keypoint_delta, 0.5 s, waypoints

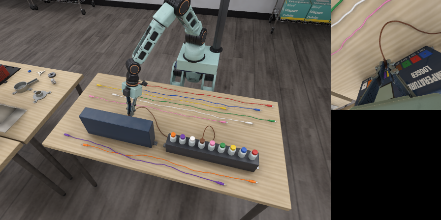R -224 847 726, -17 96 -23, 81 0 -58, 11. Base. Camera 936, -2 75 66, 100 3 0

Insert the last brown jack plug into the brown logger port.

R495527476528500478516499502 B500500500
